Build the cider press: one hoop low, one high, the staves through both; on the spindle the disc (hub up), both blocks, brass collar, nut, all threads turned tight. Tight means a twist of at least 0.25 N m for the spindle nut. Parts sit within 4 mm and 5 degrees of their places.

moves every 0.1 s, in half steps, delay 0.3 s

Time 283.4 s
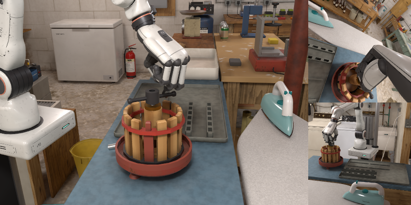C522 R510579458486599507587515452000t530563614i524568677m508562606r486557594l469555585e394500509

R424498445i500501500
R413498484i500499500
R413498517i500501500
R428500553i501494498
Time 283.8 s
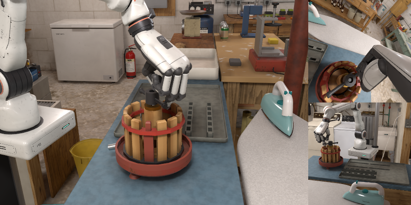C522 R502580442487599507587515452000t530563614i524573678m508562606r486557594l469555585e392500506

R450500576
R488500589i501491497
R523500585
R557500568i500498500
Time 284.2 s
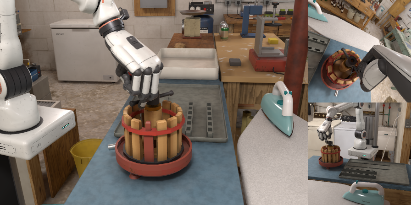C522 R486580451489599507587513452000t530563614i524570677m508562606r486557594l469555585e377497516

R579502545i500498500
R587502507i500501500
R585502473i499504501
R563500439i499507502
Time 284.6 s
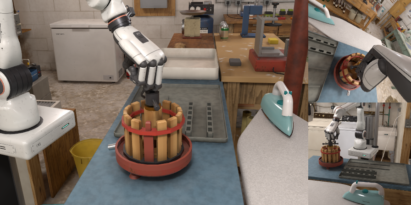C522 R496580465488599506587514452000t530563614i525564676m508562606r486557594l469555585e380497516

R533500418i499506502
R495498410i499507502
R462500414i499507502
R433498441i499505501
